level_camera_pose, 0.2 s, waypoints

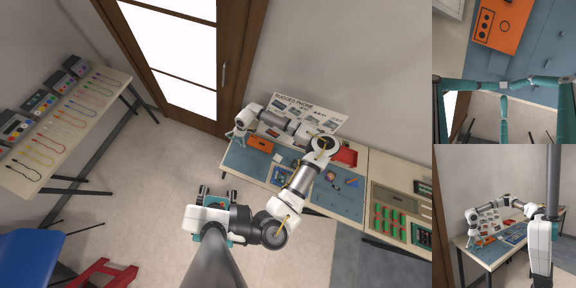R 143 939 387, 0 100 -1, -59 -1 -81, 25, tips 0 -19 167, 17 10 167, -16 9 167. Base. Camera 946, 0 93 36, 100 0 0
R536735347500600499441499419025t500500500i500500500m500500500 B500500500

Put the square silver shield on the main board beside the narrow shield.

R536737347
